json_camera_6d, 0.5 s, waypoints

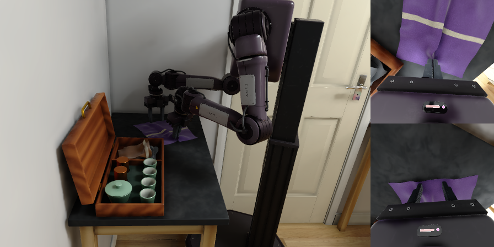R -145 -21 1423, -3 93 36, 87 -16 47, 50. L -42 51 1260, -22 80 56, 74 -24 63, 3. Base. Camera 600, 6 -91 -41
{"right": {"position": [-0.145, -0.021, 1.423], "rotation": [-0.494, -0.324, 0.807, 0.869, -0.156, 0.470], "gripper": 0.050}, "left": {"position": [-0.042, 0.051, 1.260], "rotation": [-0.638, -0.550, 0.539, 0.738, -0.239, 0.631], "gripper": 0.003}, "base": [0.000, 0.000, 0.000]}

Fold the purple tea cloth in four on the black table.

{"right": {"position": [-0.146, -0.015, 1.426], "rotation": [-0.495, -0.323, 0.807, 0.868, -0.157, 0.470], "gripper": 0.050}, "left": {"position": [-0.042, 0.051, 1.260], "rotation": [-0.628, -0.553, 0.548, 0.748, -0.232, 0.622], "gripper": 0.004}, "base": [0.000, 0.000, -0.001]}
